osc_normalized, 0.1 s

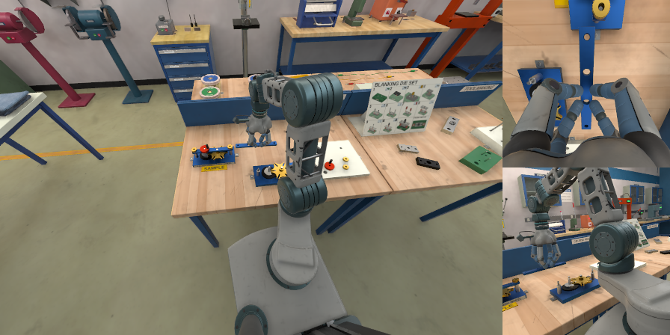R 561 -33 111, 1 0 -100, 59 -81 0, 23, tips 0 -20 155, 22 0 156, 0 22 156, -21 0 156. Base. Camera 12 145 684, 58 -15 -80, -25 -97 0

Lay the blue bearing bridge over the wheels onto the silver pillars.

[-0.130, -0.062, 0.001, 0.002, 0.001, 0.012, 0.90, 0.000, 0.000, 0.000, 0.000, 0.000, 0.000, 0.000, 0.000, 0.000, 0.000, 0.000, 0.000, 0.000, 0.000, 0.000]
